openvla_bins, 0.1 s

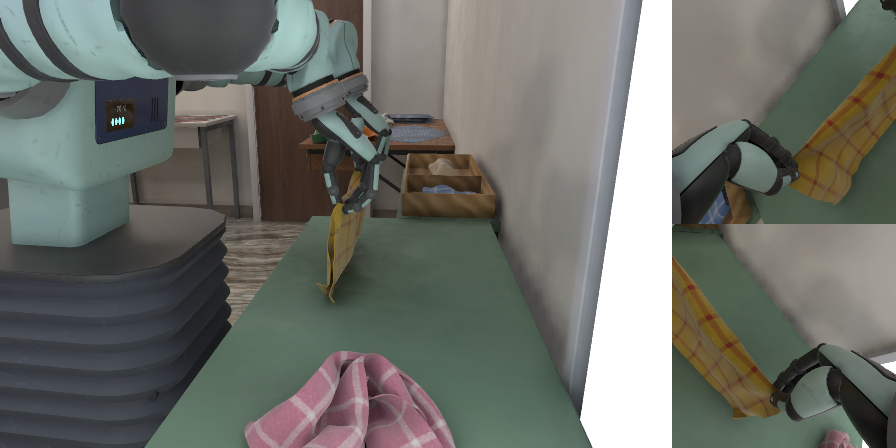R 6 -27 646, -23 92 31, 97 24 -1, 0, tips 12 36 102, 17 47 104, 3 49 104. L 43 -98 856, -22 91 34, -94 -29 16, 0, tips 14 -36 103, 18 -43 104, 4 -44 105. Base. Camera 297, -1 -96 -29

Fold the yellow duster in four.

134 130 128 128 128 129 0 128 128 128 128 128 128 128 128 128 134 130 128 128 127 129 0 128 128 128 128 128 128 128 128 128 128 128 128
